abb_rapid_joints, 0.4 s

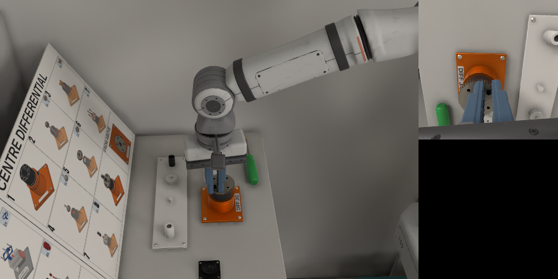R joints 2 21 93 0 66 -100, 594 -15 78, 0 0 -100, 99 15 0, 9. Torso joints 250. Base. Camera 595 675 794, 1 -76 -65, -100 0 -2
MoveAbsJ [1.7,21.3,92.8,0.0,65.9,-100.0], vmax, fine, tool0;
g_MoveTo 9.1;
Set_torso [249.5];
Set_base [0.0,0.0,0.0];

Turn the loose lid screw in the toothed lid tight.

MoveAbsJ [1.7,21.7,92.2,0.0,66.2,-81.0], vmax, fine, tool0;
g_MoveTo 0.1;
